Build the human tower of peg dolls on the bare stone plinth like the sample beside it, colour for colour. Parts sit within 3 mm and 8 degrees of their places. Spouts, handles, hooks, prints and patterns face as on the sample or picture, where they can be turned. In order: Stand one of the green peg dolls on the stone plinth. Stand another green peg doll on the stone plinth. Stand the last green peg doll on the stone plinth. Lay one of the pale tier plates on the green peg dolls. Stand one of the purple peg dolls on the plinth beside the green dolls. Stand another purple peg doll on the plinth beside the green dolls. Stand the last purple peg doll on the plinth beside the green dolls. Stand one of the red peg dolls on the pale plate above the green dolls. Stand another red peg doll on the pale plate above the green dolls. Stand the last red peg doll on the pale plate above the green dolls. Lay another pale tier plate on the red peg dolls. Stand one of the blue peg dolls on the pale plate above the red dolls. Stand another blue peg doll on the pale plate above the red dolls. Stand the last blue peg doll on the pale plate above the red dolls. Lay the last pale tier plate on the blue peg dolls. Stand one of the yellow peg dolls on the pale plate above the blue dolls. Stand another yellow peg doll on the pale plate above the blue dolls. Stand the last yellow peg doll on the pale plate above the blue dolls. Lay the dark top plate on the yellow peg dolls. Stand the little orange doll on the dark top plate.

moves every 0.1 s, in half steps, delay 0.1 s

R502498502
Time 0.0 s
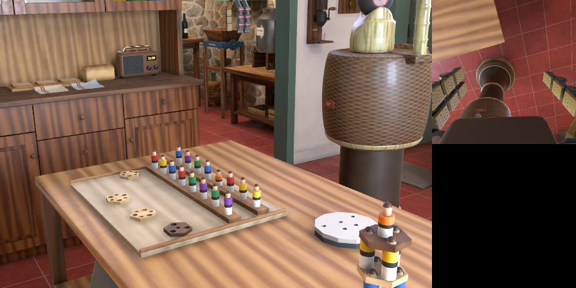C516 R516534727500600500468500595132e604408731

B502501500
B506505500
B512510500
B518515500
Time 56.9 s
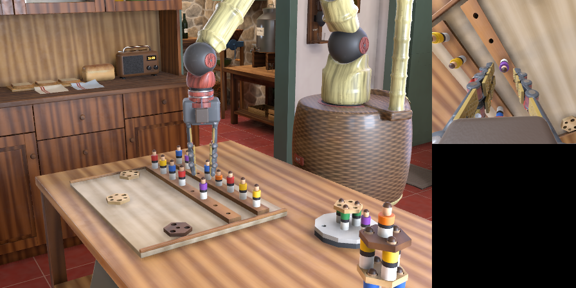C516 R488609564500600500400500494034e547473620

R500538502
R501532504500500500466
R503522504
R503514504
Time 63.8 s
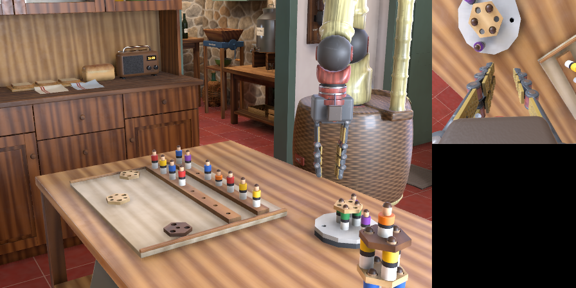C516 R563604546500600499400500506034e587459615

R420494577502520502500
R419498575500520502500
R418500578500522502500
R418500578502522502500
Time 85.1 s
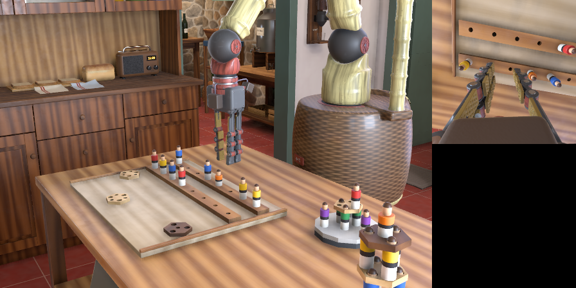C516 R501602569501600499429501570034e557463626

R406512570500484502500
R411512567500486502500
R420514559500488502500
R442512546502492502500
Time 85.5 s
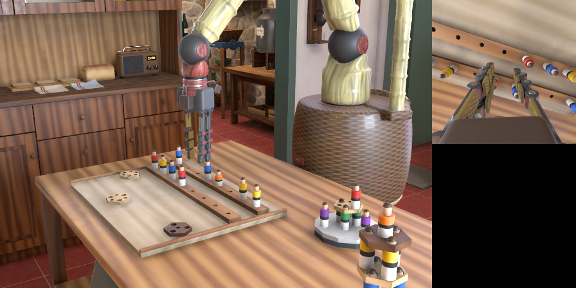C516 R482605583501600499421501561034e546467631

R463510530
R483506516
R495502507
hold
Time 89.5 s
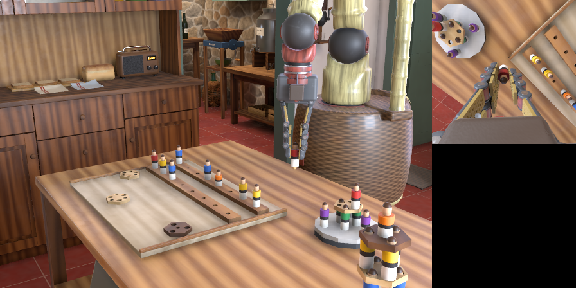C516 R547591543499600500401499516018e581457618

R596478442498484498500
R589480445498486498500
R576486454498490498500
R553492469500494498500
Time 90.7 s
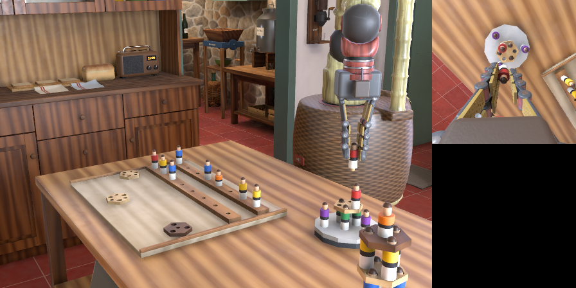C516 R575587525500600500400500503018e593458611

R500520502
R501544504
R501560504498500502500
R501568506
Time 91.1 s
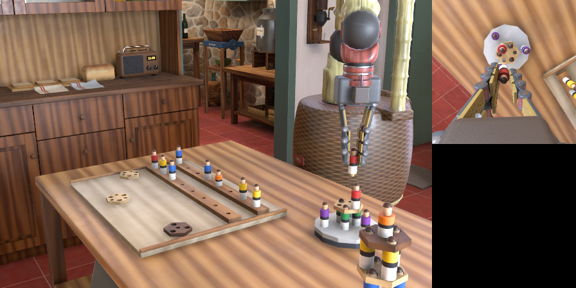C516 R575591525500600500400500503018e592460609

R501558504
R501542504
R501526504
R500512502
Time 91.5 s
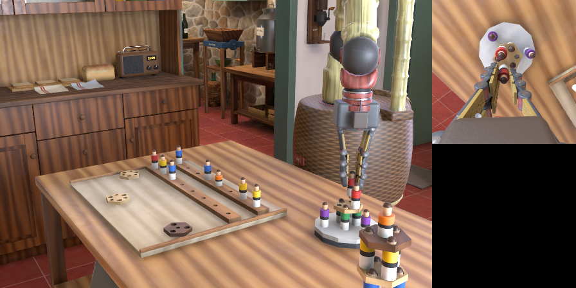C516 R575605525499600500400499503018e591466603

R501510504
hold
hold
hold
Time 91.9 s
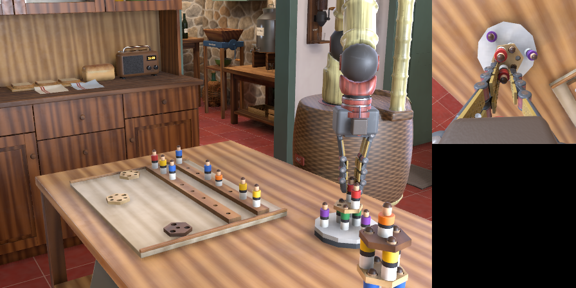C516 R574607525499600500400499503018e591468602

R503496504500500500510
hold
hold
hold
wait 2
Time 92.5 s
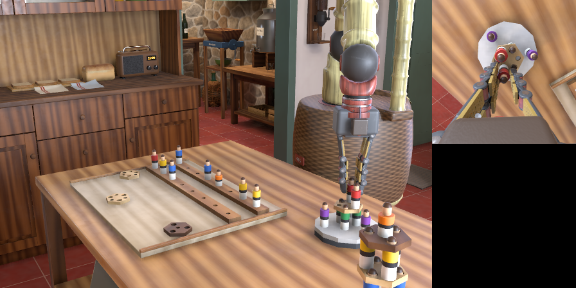C516 R575607525499600500400499503023e591468602

R500494502
R500486502
R500472502
R501454504
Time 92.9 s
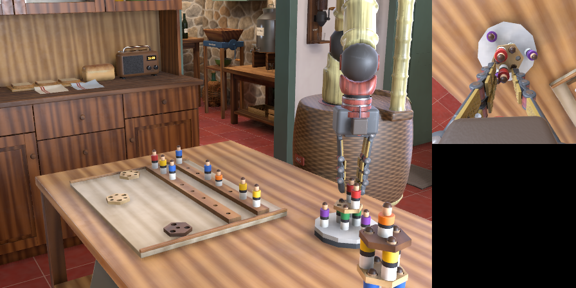C516 R574607525499600500400499503028e591467603

R497440507500500500506
R485442515
R465454531500502500500
R443470550500508500500
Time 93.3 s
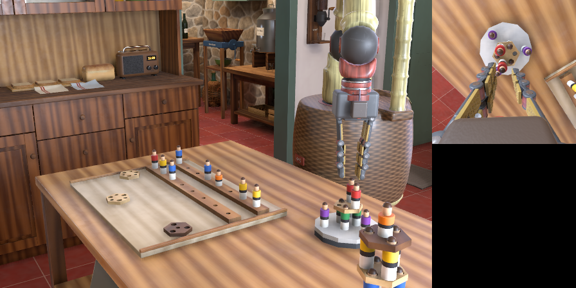C516 R573597527499600500400499503028e591462608

R423482564500514500500
R415492572502516500500
R411496575502518500500
R411502577500518502500
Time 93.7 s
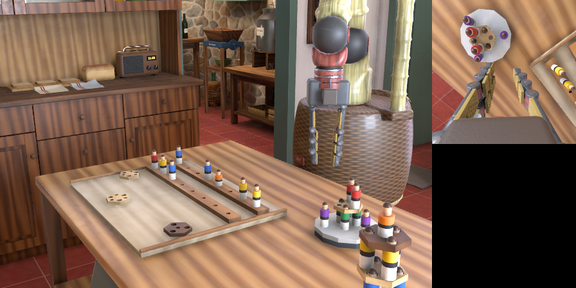C516 R559593538500600500401500511034e586457616

R409504577500520502500
R412508579500520502500
R409506577500522502500
R409508577502522502500
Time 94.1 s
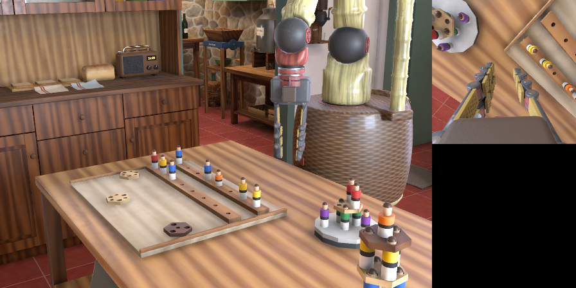C516 R540594554500600499403500524034e578456623

R409508575502522502500
R409510577500522502500
R409508577500524502500
R409508577500524502500
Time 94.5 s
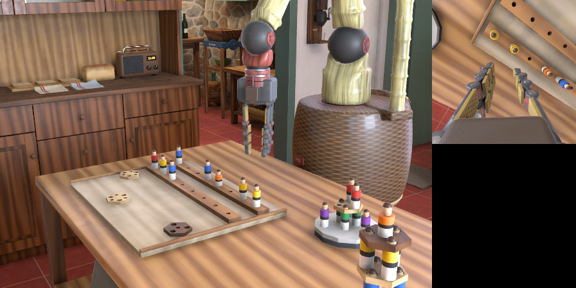C516 R521597569500600500408500539034e569456629

R411508577500524502500
R411510577500522502500
R409508577502522502500
R409508577502522502500
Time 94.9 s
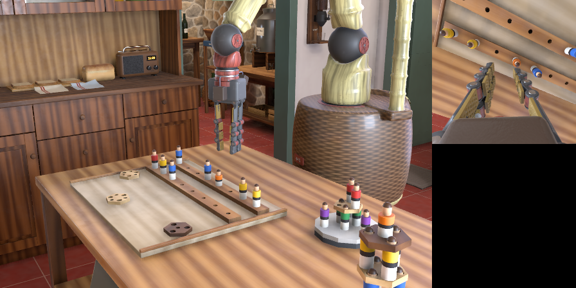C516 R502599584500600499416500554034e560458635

R409508577500522502500
R409508575500522502500
R409508575500522502500
R409508575500520502500
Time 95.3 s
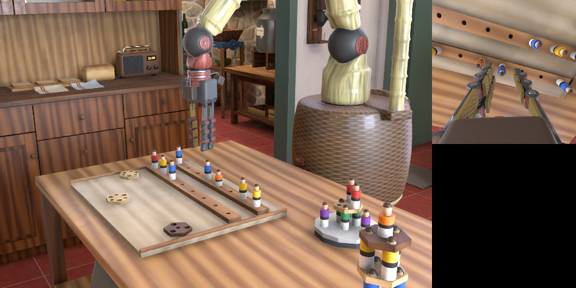C516 R484602600500600499425501567034e550461640

R409510577500518502500
R409512577502518502500
R411512575502518502500
R420512567500514502500
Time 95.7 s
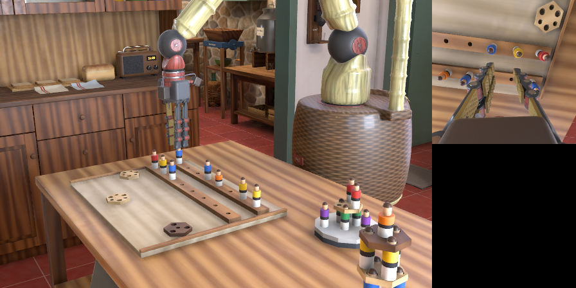C516 R465604615500600500435501576034e538467647

R432512556500512502500
R453510542
R473506526
R490502510
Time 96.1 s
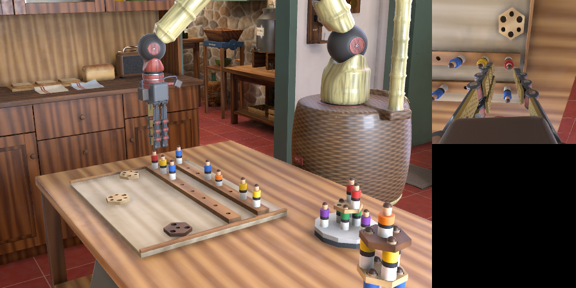C516 R450607627501600500442501582034e529473651

R498498502
hold
hold
hold
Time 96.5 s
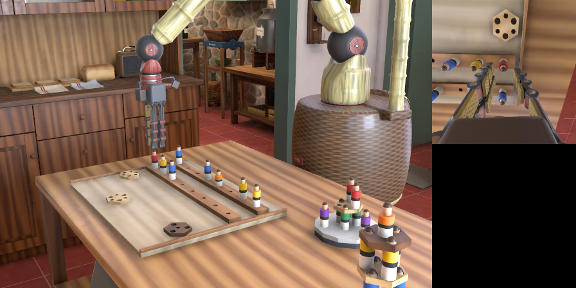C516 R449608628500600500442500581034e529474652

hold
hold
R502498500
hold
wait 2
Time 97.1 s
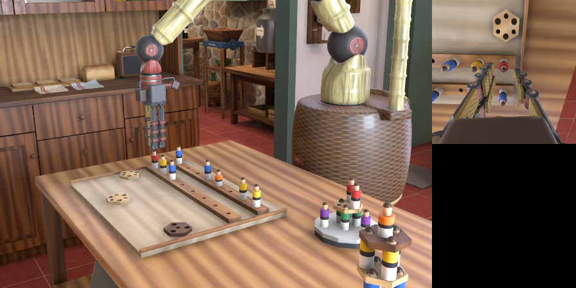C516 R449608628500600500442500581034e529474652

R500502502
R500512502
R502528502
R502538502
R502538502
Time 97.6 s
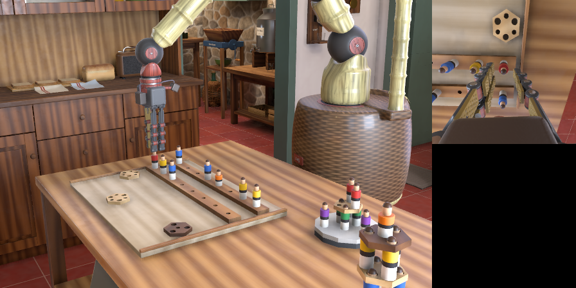C516 R449611628500600500442500581034e527476651

R500530502500500500466
R502522502
R502514502
hold
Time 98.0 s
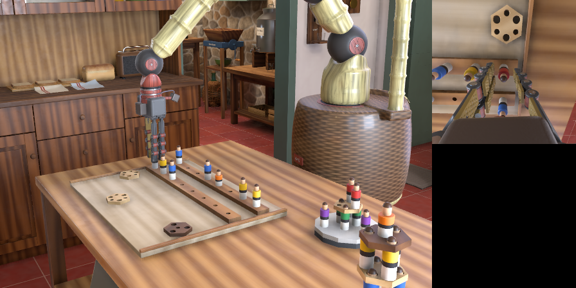C516 R448619628500600500442500581034e524480650

hold
hold
hold
hold
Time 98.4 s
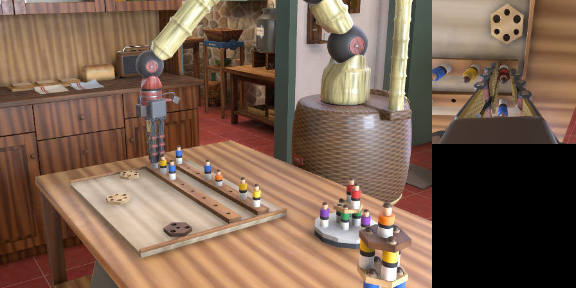C516 R449620628500600500442500581019e524481650

hold
R500486502
R502472502
R506450499
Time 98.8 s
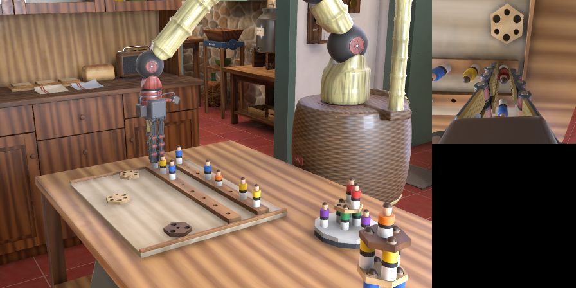C516 R449619628500600500442500581018e524480650

R513434493
R523428481500502500500
R535432471500504500500
R549442458500508498500
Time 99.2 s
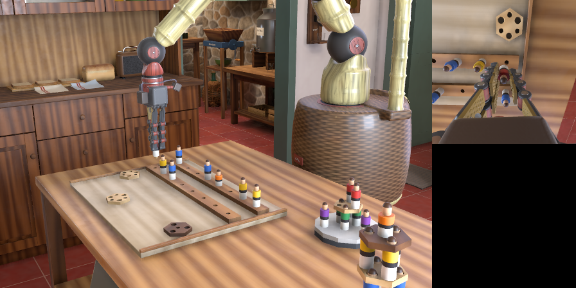C516 R451608626500600500442500582018e530473651

R559448447500510498500
R573458436500512498500
R582464429498516500500
R587474425498518500500
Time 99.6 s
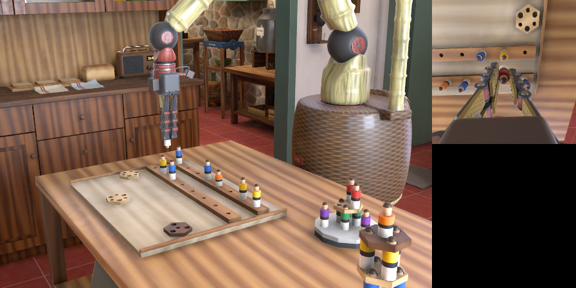C516 R462598615500600500448499585018e540464647

R587480425498518498500
R587486425500520498500
R587488423500520498500
R589488423500520498500
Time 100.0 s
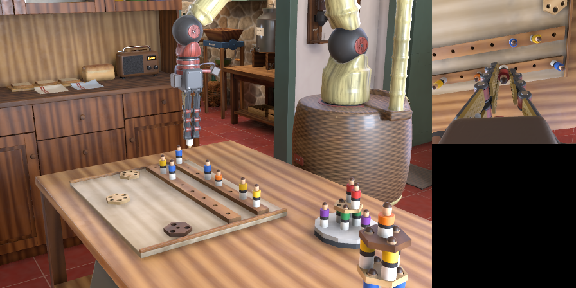C516 R480593599499600500460499592018e551459642

R587488423498522498500
R587488423498522498500
R587488423498522498500
R589488423498522498500
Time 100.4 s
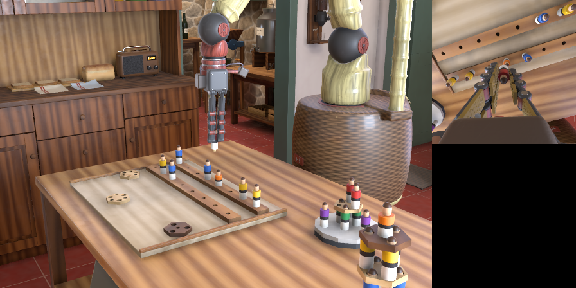C516 R498592583499600501474499597018e561456636

R589488423498522498500
R587488423498522498500
R587488423498522498500
R587488423500522498500
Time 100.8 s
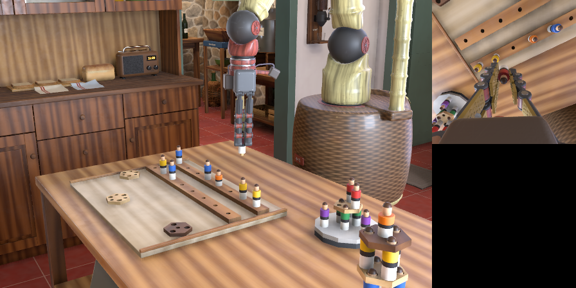C516 R516590567499600500490500599018e569455630

R587488423500522498500
R587488423498522498500
R587488423498520500500
R587490425498520500500
